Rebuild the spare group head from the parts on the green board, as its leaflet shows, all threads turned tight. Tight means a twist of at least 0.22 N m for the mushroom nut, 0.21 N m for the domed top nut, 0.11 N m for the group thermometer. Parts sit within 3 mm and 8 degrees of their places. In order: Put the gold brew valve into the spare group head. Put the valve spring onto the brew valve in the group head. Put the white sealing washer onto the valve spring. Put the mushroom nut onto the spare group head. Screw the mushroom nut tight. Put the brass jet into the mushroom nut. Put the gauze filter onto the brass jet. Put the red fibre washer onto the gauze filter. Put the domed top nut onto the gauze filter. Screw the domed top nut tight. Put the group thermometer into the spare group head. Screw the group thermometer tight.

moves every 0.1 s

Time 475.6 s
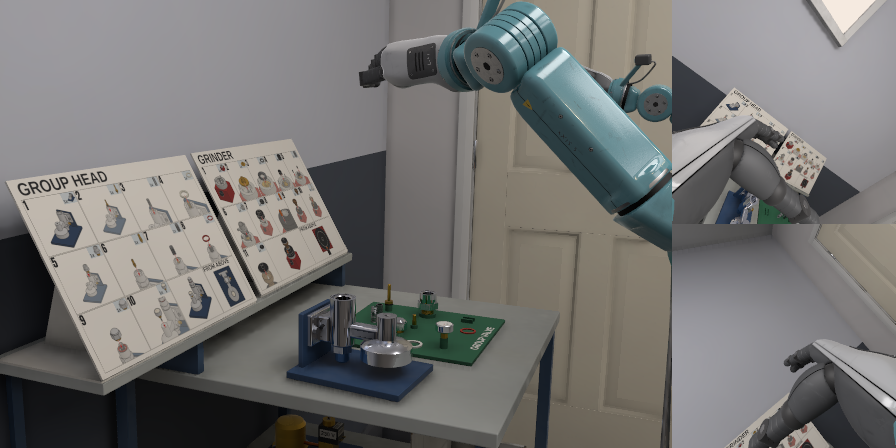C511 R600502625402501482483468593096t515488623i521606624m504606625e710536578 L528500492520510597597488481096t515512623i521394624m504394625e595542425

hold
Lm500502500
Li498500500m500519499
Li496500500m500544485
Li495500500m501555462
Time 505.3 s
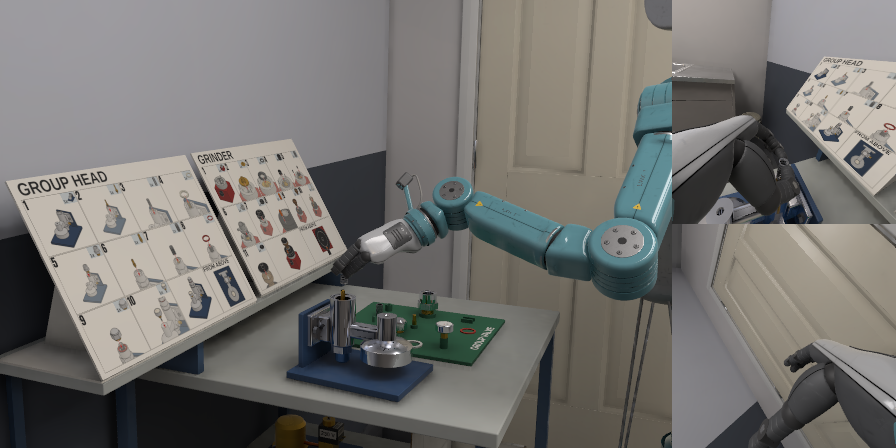C511 R700535737406501534531468589096t515488623i521606624m504606625e771564640 L504582555433564537549500587002t518466606i519443608m506455564e605567516

hold
hold
L499505500
L499510500
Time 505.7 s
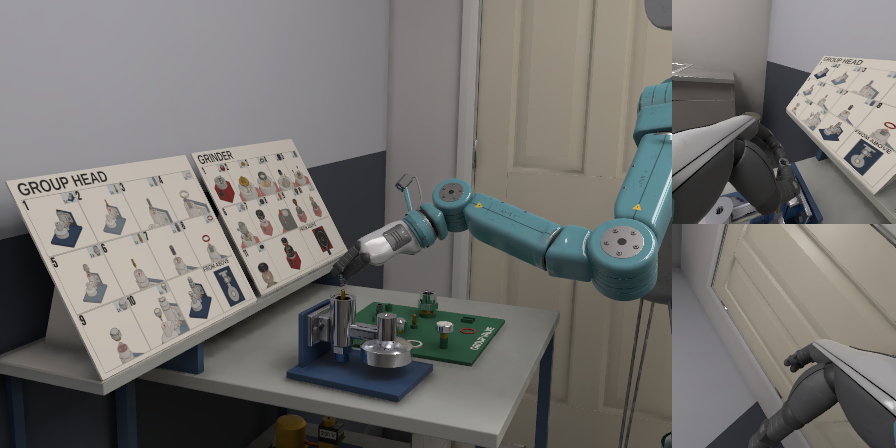C511 R700535737406501534531468589096t515488623i521606624m504606625e771564640 L504584555433564537549500587002t518466606i519443608m506455564e605567516

L499514500
L500516500
L500516500
L500515500e503502501
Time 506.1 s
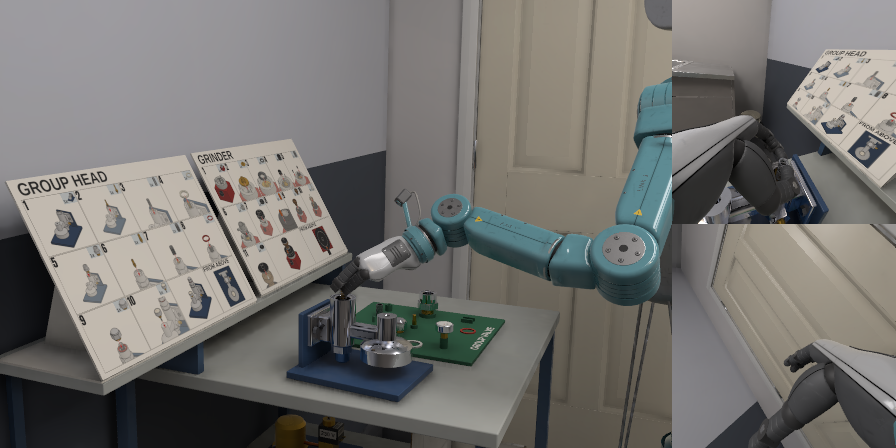C511 R700535737406501534531468589096t515488623i521606624m504606625e771564640 L503590555433564537549500587002t518466606i519443608m506455564e607569517

L500512500
L500509499
hold
hold
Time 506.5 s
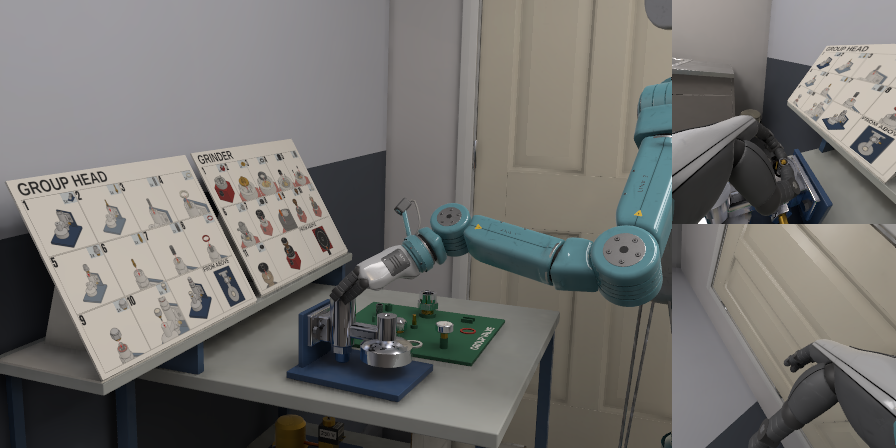C511 R700535737406501534531468589096t515488623i521606624m504606625e771564640 L503593555433564537549500587002t518466606i519443608m506455564e607570518

hold
Lt500499499i500502499
Lt500501500i500501500
Li500499500
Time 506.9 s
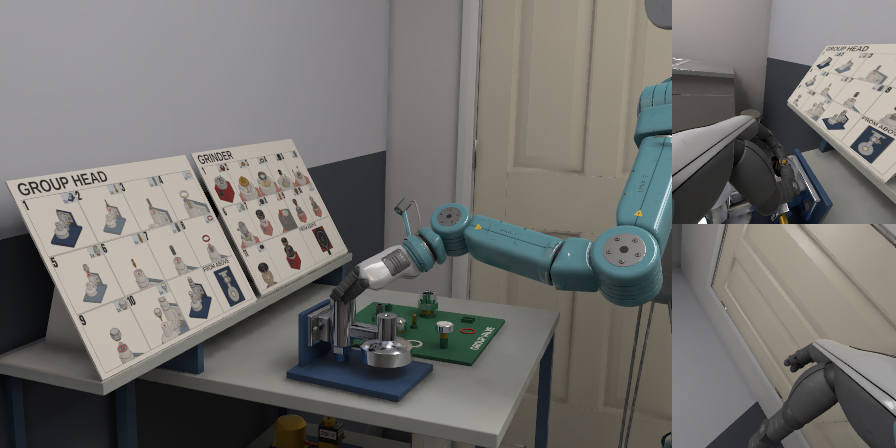C511 R700535737406501534531468589096t515488623i521606624m504606625e771564640 L503593555433564537549500587003t518467606i519443608m506455564e607570518

Lt500502500i500498500
Lt500502500i500498499
Lt500503501i500497500
Lt499507500i499492500m500501504
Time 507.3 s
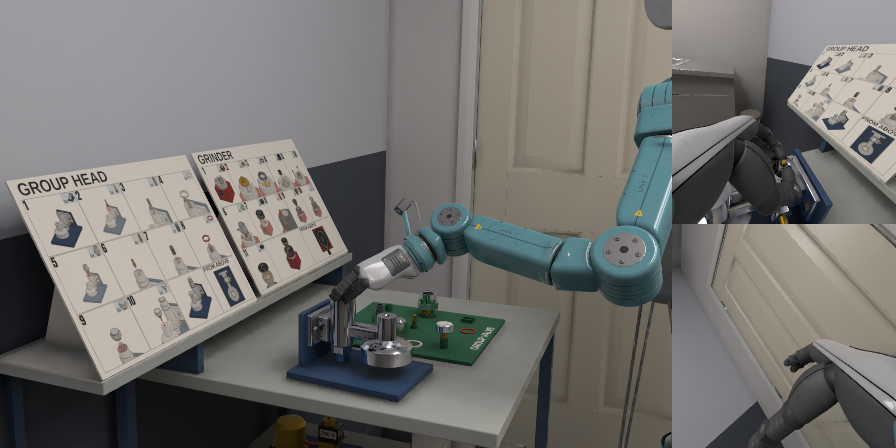C511 R700535737406501534531468589096t515488623i521606624m504606625e771564640 L503593555433564537549500587007t518469607i519439608m506455564e607570518

Lm500500506
Lt499506500i499494500m500500506
Li499496500m500500506
Lt500503501
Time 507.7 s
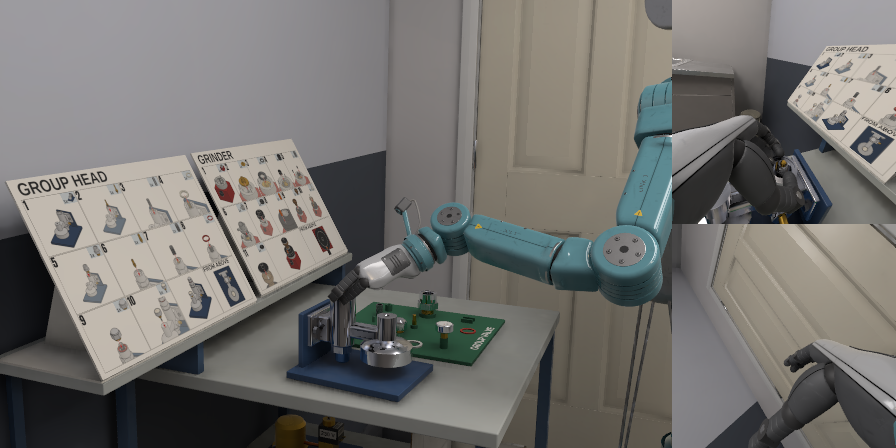C511 R700535738406501534531468589096t515488623i521606624m504606625e771564640 L503593555433564537549500587016t517475606i518433607m506456572e607570518

Li499498500
Lt499500500i499500500m500500501
Lt500496499i501504499
Lt500492498i501507498m500500497
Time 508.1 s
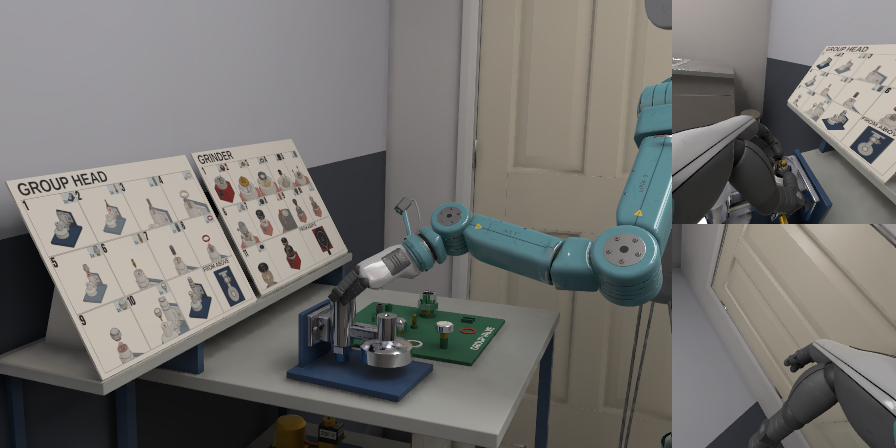C511 R700535738406501534531468589096t515488623i521606624m504606625e771564640 L503593555433564537549500587014t517474606i518434607m506456574e607570518

L502496499t500495498i501505498m500500498
L505486498t499502500i499496500
L511479500498503497500t499511502i498487502m500500502
L519480506494507491500t498512502i498486502
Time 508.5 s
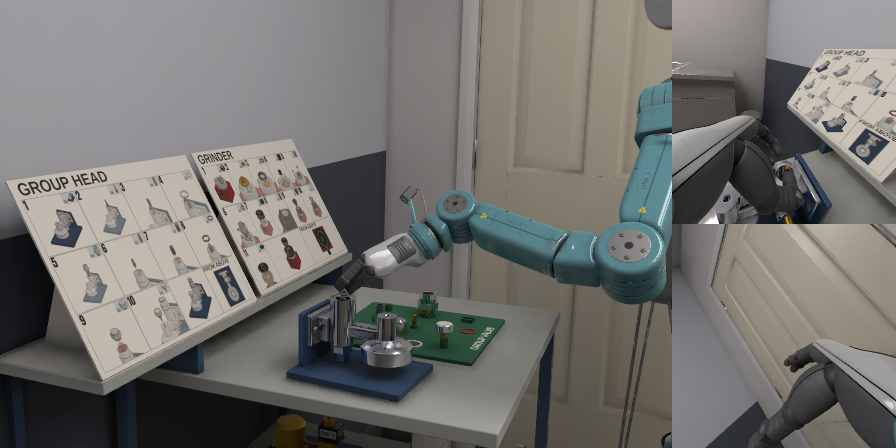C511 R700535737406501534531468589096t515488623i521606624m504606625e771564640 L507587555437568538551500586020t517477606i517429607m506456572e608568515

L527488514490511485500m500500502e489477483
L533499524486514480500t499504500e483477488
L537511530484516478500t500502500m500500501e480481497
L537519532483516479500
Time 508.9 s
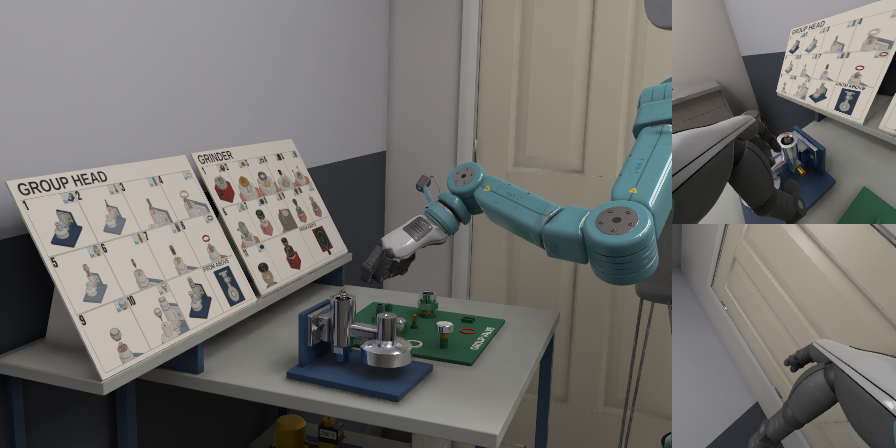C511 R700535737406501534531468589096t515488623i521606624m504606625e771564640 L522589565465588531567500574029t516483607i516423608m506456574e602560511

L534525532482516481500
L531529532481516482500
L527532530482514485500
L522535527484512487500
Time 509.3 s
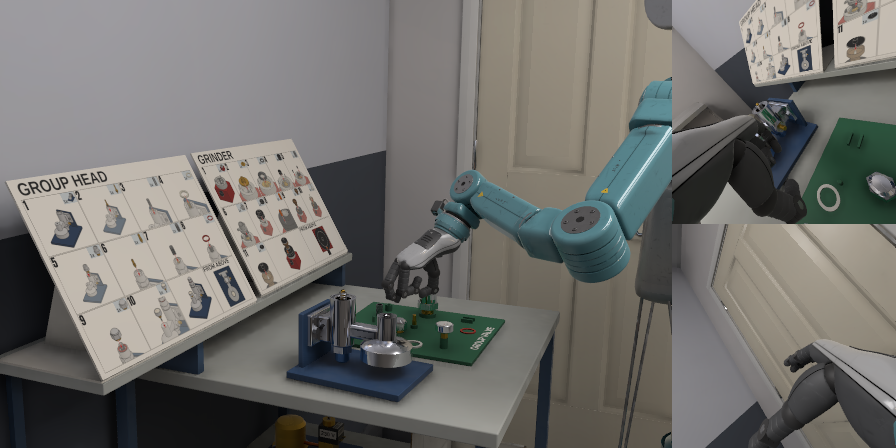C511 R700535738406501534531468589096t515488623i521606624m504606625e771564640 L536603577492599510582501558029t516484607i516423608m506456574e594561519

L515533521488510490500
L507526513493506494500
L502517506497503498500
L500507502499501500500
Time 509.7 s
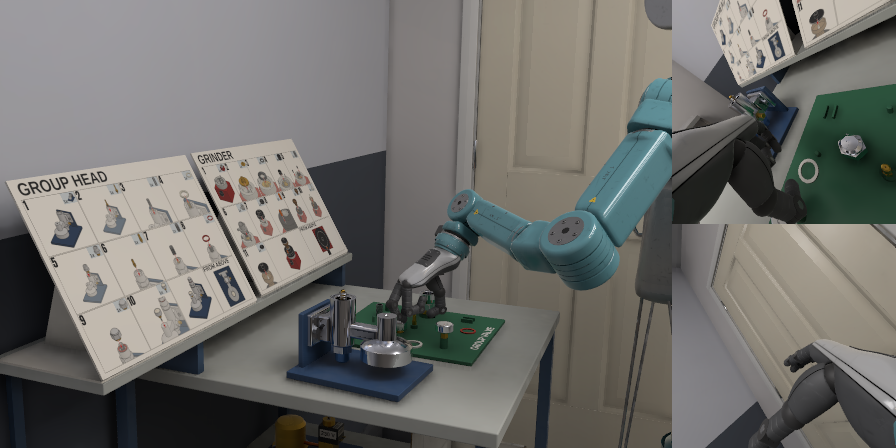C511 R700535737406501534531468589096t515488623i521606624m504606625e771564640 L540612581500600500586500551029t516484607i516423608m506456574e593566527

hold
hold
L498508500
L497517501
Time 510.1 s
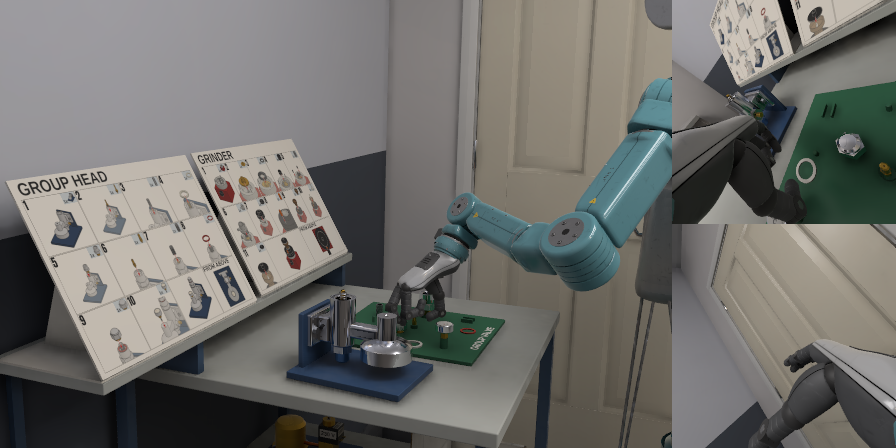C511 R700535737406501534531468589096t515488623i521606624m504606625e771564640 L539615581500600500586500551029t516484607i516423608m506456574e593567528

L497520502
L498518502
L498515502e500503504
L498512502t500498500i500503500e499502503
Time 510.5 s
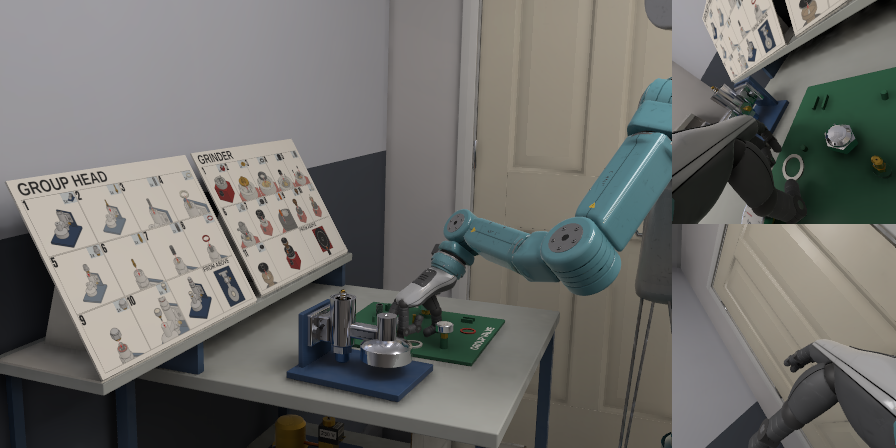C511 R700535737406501534531468589096t515488623i521606624m504606625e771564640 L538622582500600500586500551029t516483607i516423608m506456574e594569530

L498510502t501495499i501505500
L499509501i501505500
L500506500t501496500i501505500
Lt500497500i500505500
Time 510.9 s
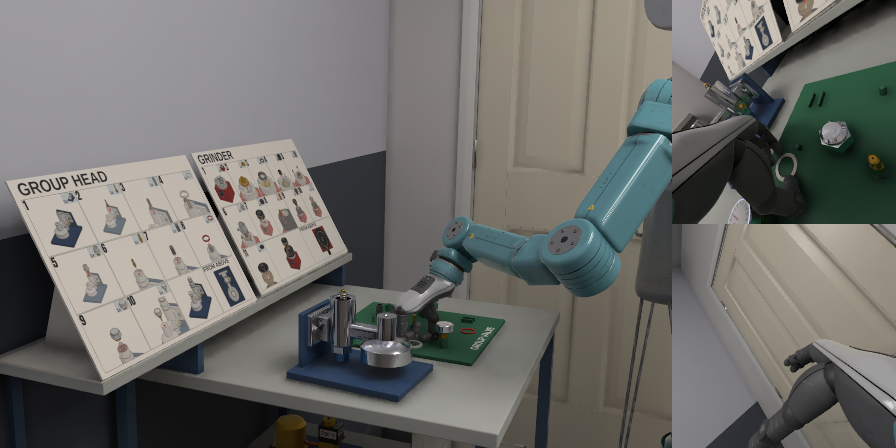C511 R700535737406501534531468589096t515488623i521606624m504606625e771564640 L537625582499600500586501551021t517479606i517428607m506456574e594570531

Lt500498500i500505500
Li500505500
Lt500498500i500502500
Lt500499500m500500499
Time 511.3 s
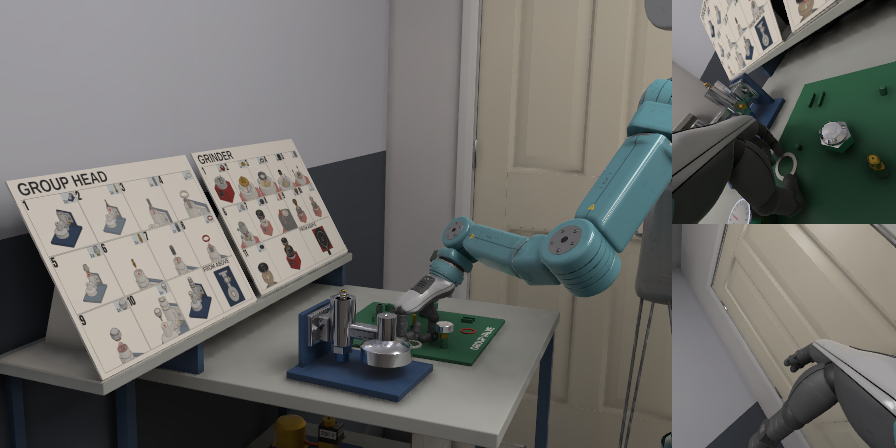C511 R700535737406501534531468589096t515488623i521606624m504606625e771564640 L537625582499600500586501551019t517477607i517431608m506456574e595570531

L501501501t500497499i500503499m500500497
hold
Lt501497499i501505499m500500497
L500498500m500500497
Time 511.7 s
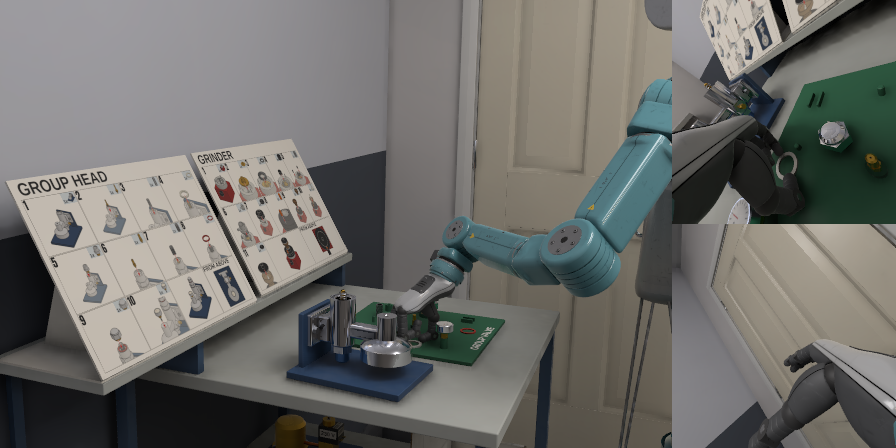C511 R700535738406501534531468589096t515488623i521606624m504606625e771564640 L538624583500600500586500551018t517477607i517431608m506456571e595570531

L500495499t500497499m500500497
L500492499
L500490500m500500497
L499485499
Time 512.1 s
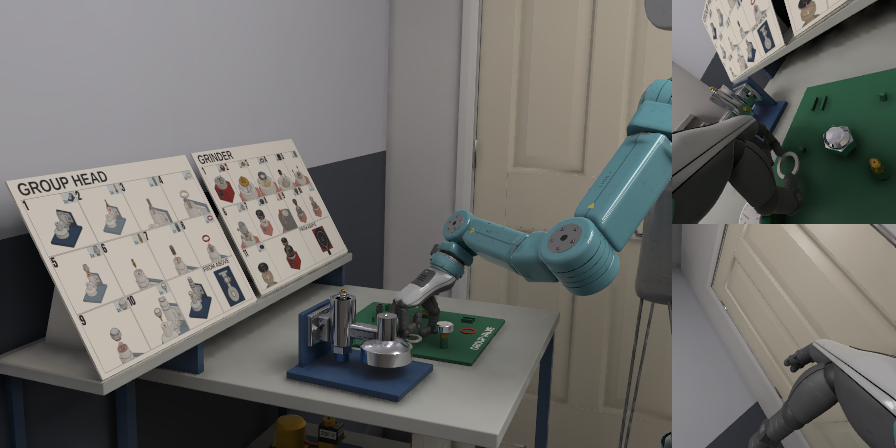C511 R700535737406501534531468589096t515488623i521606624m504606625e771564640 L538621582500600500586500551018t517477607i517431608m506456567e594569530

L497479498500501500500
L492469493500504500500m500499498
L486462488500508500500
L480461482500510500500e488469477
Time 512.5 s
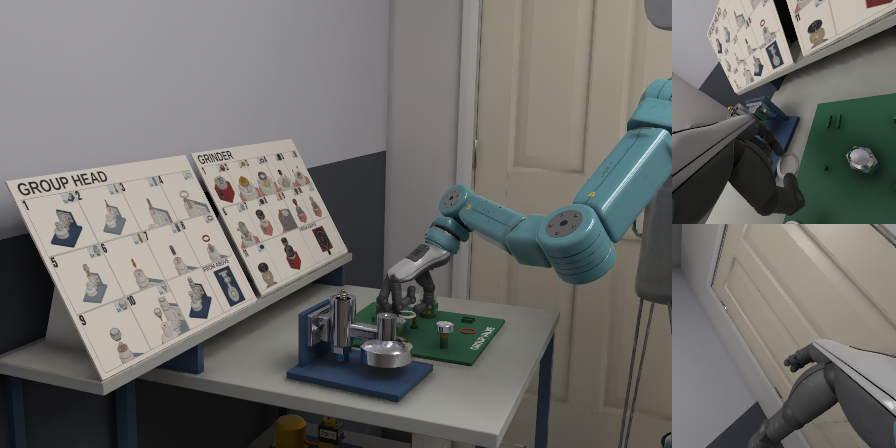C511 R700535738406501534531468589096t515488623i521606624m504606625e771564640 L533607579500600500590500544018t517477607i517431608m506455565e591563526

L475463478500511499500
L471466474500512499500
L469471472500513500500
L467475470500514500500
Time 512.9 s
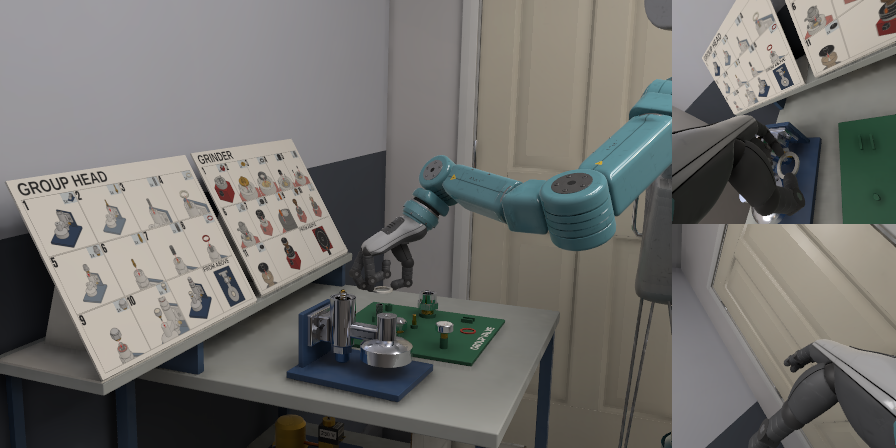C511 R700535737406501534531468589096t515488623i521606624m504606625e771564640 L521594568500600500596500527018t517477607i517431608m506455565e588549515

L466478469500515500500
L467483470500515500500
L470489473500514501500
L477496480500511501500
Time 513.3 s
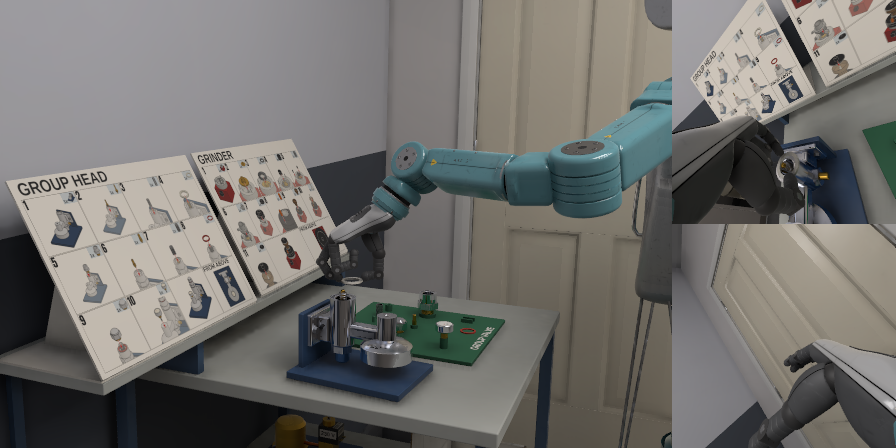C511 R700535737406501534531468589096t515488623i521606624m504606625e771564640 L508587556500600500600500506018t517477607i517431608m506455565e587537509

L486502487500507501500
L494503494
L498502498500501500500
hold
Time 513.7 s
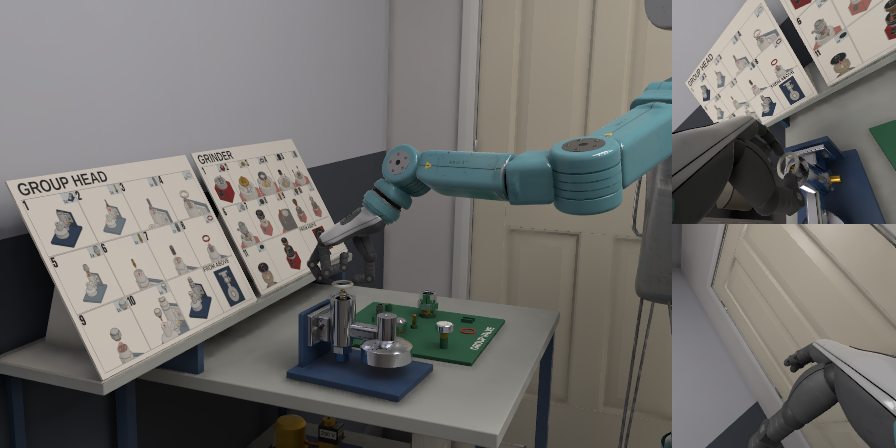C511 R700535737406501534531468589096t515488623i521606624m504606625e771564640 L505588554500600500600500501018t517477607i517431608m506455565e587536509

hold
L501504499
L501507498
L500509498
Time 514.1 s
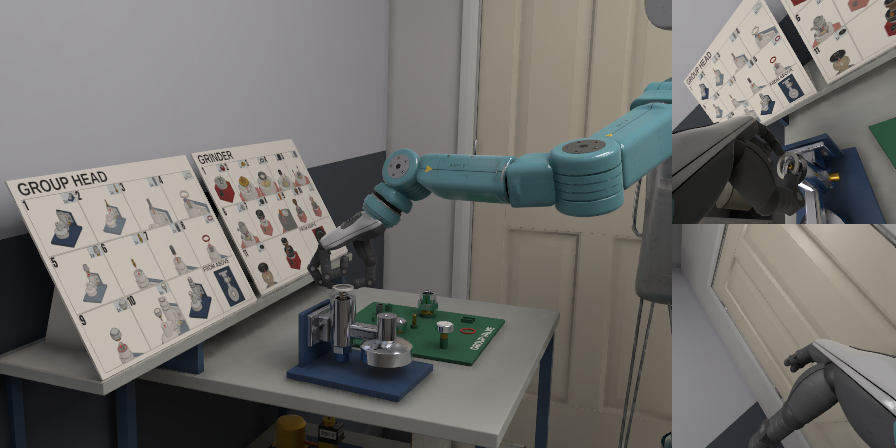C511 R700535737406501534531468589096t515488623i521606624m504606625e771564640 L505590553500600500600500501018t517477607i517431608m506455565e587536509

L500509500
L500508501
L500507500
hold
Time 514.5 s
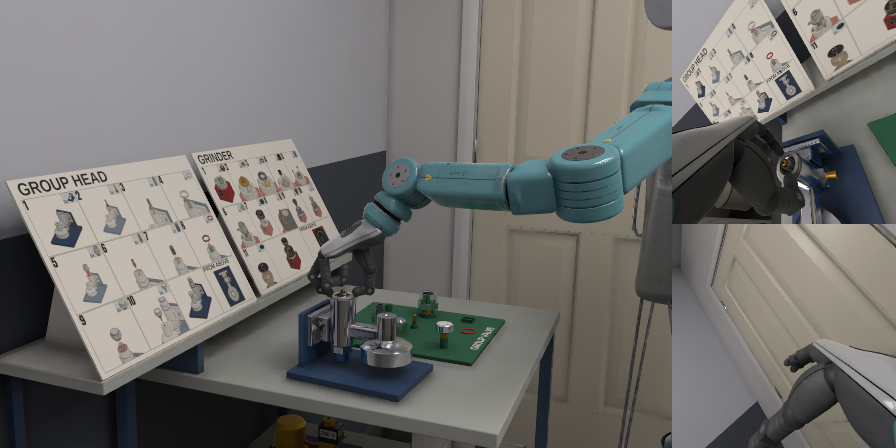C511 R700535738406501534531468589096t515488623i521606624m504606625e771564640 L505593553500600500600500501018t517477607i517431608m506455565e588538509

hold
hold
Lt499499499i500502499
Lt500501500i500501500
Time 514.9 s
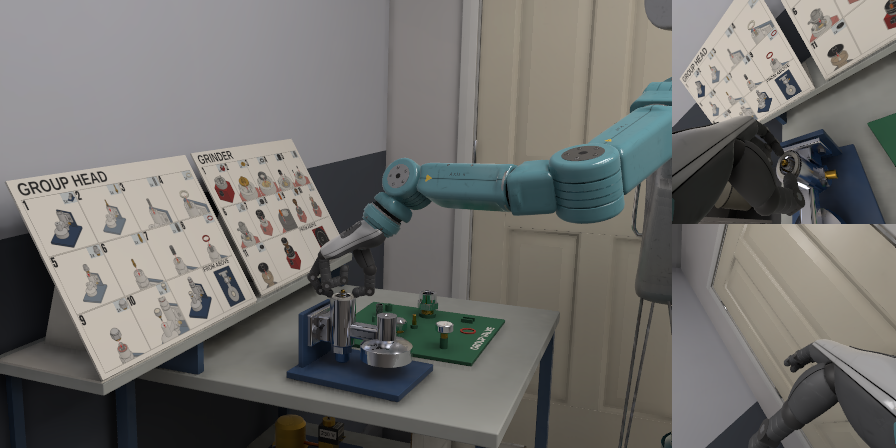C511 R700535737406501534531468589096t515488623i521606624m504606625e771564640 L505593553500600500600500501018t517477607i517431608m506455565e588538509

Li500499500
Lt500502500i500498500
Lt500503500i500497500
Lt500503500i500496500
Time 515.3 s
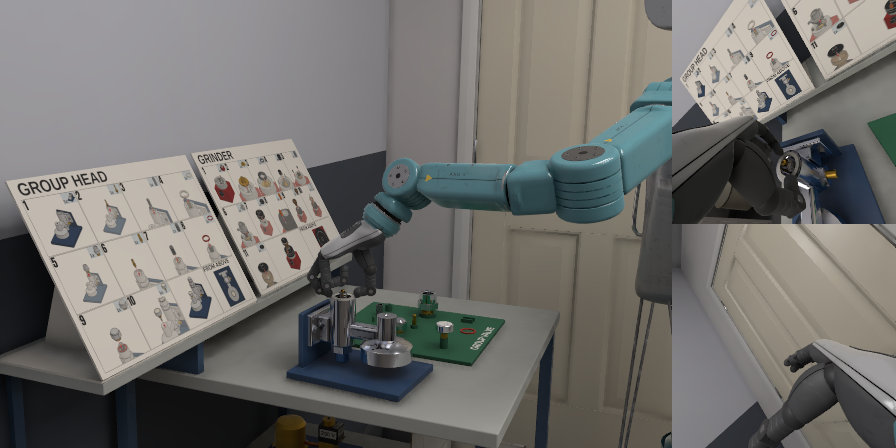C511 R700535737406501534531468589096t515488623i521606624m504606625e771564640 L505593553500600500600500501022t517479607i517429608m506455565e588538509

Lt499506501i499492500m500501503
Lt499504500m500501505
Lm500501507
Li500499499m500500506
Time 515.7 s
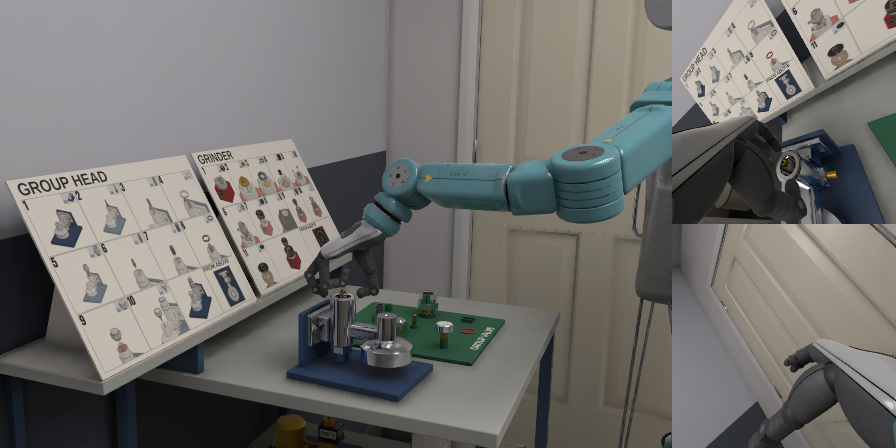C511 R700535737406501534531468589096t515488623i521606624m504606625e771564640 L505594553500600500600500501029t516484607i516422608m506456571e588538509

Lm500500504
hold
Lm500500501
hold
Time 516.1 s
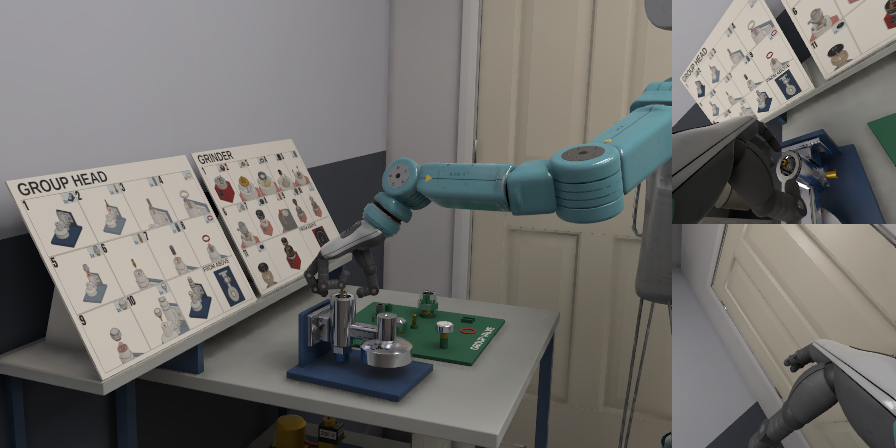C511 R700535737406501534531468589096t515488623i521606624m504606625e771564640 L505593553500600500600500501029t516484607i516423607m506456574e588538509

hold
L500489500
L500479500
L500475500
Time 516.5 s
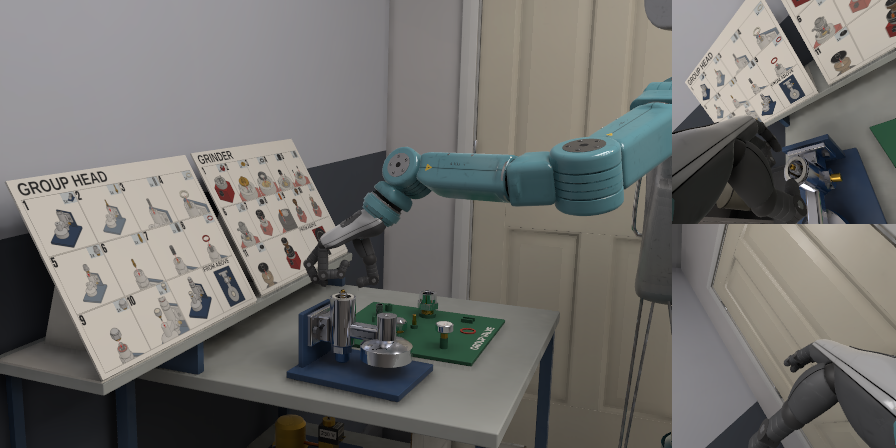C511 R700535737406501534531468589096t515488623i521606624m504606625e771564640 L505588553500600500600500501029t516484607i516423607m506456574e588536508

L500480500
L500488500
hold
hold
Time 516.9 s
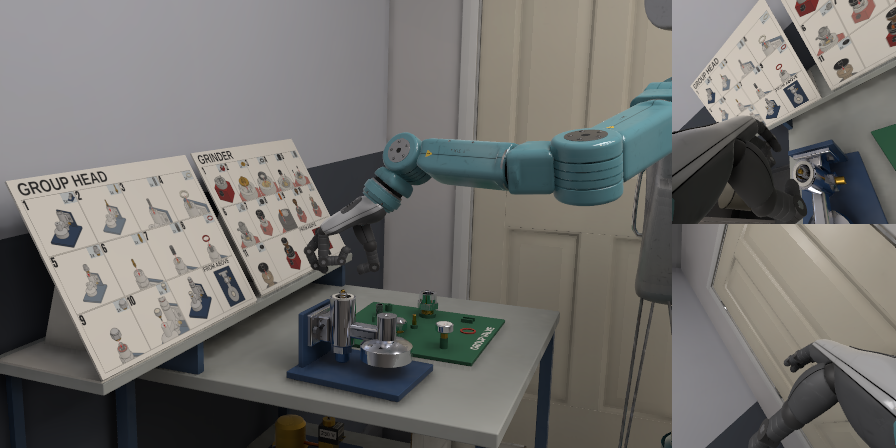C511 R700535737406501534531468589096t515488623i521606624m504606625e771564640 L505584553500600500600500501029t516484607i516423607m506456574e587532508

hold
Lt500500501i499499502
Lt501504508i498493510
Lt503513515i498483516
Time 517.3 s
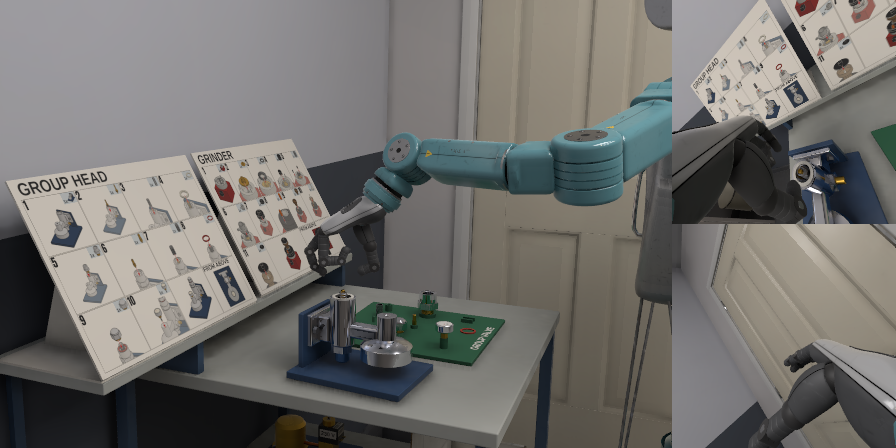C511 R700535737406501534531468589096t515488623i521606624m504606625e771564640 L505584553500600500600500501034t517486612i515417614m506456574e587533508

Lt498523515i500478514
Lt498523508i501484507
Lt498515502
Li501496499
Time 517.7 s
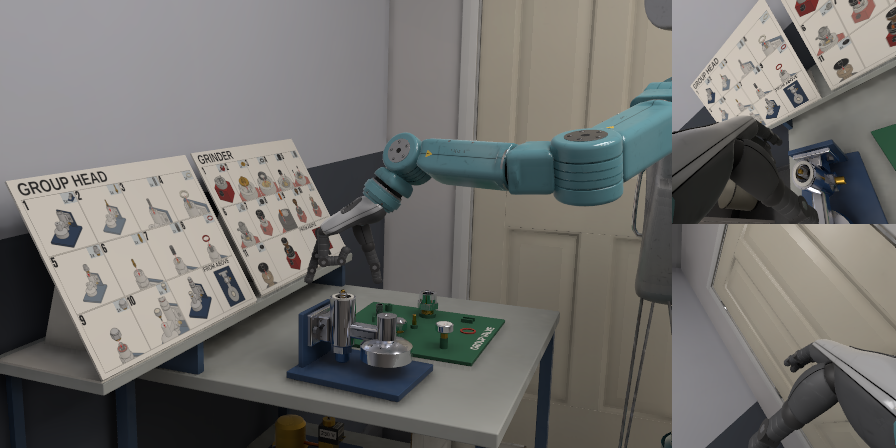C511 R700535737406501534531468589096t515488623i521606624m504606625e771564640 L505584553500600500600500501069t515511623i515397625m506456574e587533508

Lt500503499i500497499
hold
hold
hold
